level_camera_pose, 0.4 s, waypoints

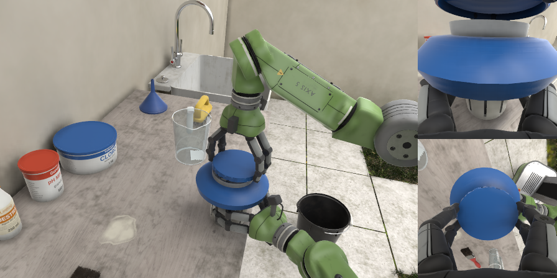R 91 435 585, 0 100 0, 82 0 -58, 97, tips 19 -55 147, 18 58 148, -18 60 147, -18 -59 147. L 90 541 579, -65 6 76, 76 0 65, 86, tips 18 51 146, 18 -50 146, -18 -50 147, -18 51 146. Camera 608, 3 54 84, 100 -6 0
R523609396500600500582500442097t500500500i500500500m500500500r500500500 L523635395435506576576500565086t500500500i500500500m500500500r500500500

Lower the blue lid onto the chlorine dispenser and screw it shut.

R521612397500600500582500442082t499545493i503436485m503433485r503567484 L523635395435506576576500565071t500455490i500564477m500563478r500437478
